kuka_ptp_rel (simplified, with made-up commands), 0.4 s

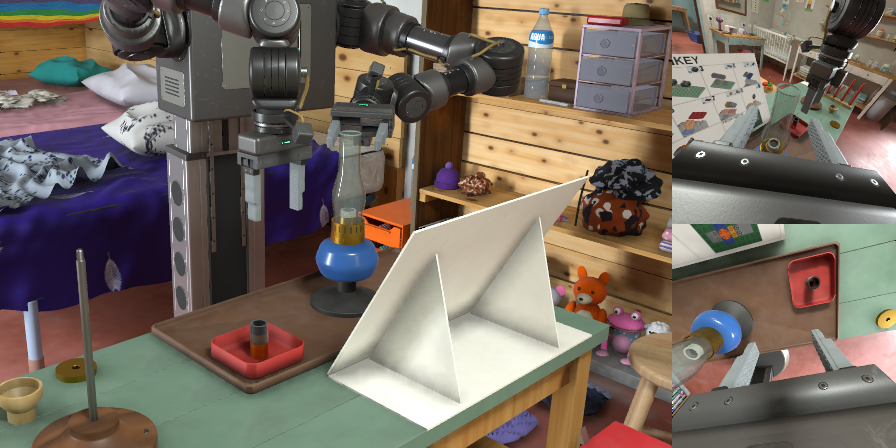R joints 112 25 -122 85 -70 22 138, 593 -259 217, 0 0 -100, 18 -98 0, 74. L joints 80 24 -105 124 15 -55 -104, 531 -64 286, 69 -70 -21, -71 -70 0, 70. Torso joints 716. Camera 1628 -883 592, -77 55 -32, 58 82 2

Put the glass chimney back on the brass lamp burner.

R: PTP_REL {A1 -0.02, A2 0.03, A3 -0.06, A4 -0.18, A5 0.02, A6 0.10, A7 -0.20}
L: PTP_REL {A1 -4.27, A2 7.55, A3 1.81, A4 13.16, A5 6.41, A6 -5.05, A7 -11.66}
